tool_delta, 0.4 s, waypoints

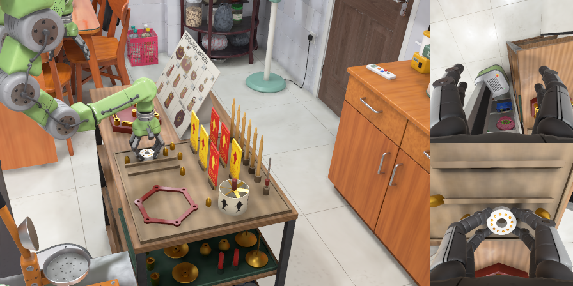R -197 1002 1417, 0 100 0, -94 0 -35, 28, tips 19 -21 146, 18 23 146, -18 24 146, -18 -22 146. L -570 859 1900, 0 100 0, 99 0 12, 126, tips 18 74 147, 18 -74 147, -18 -74 147, -18 74 147. Base. Camera 1028, 2 56 83, 100 -4 0

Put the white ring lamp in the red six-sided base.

R399494440504498488485t499511496i500485495m500483495r500514496 L500500500 B500500500
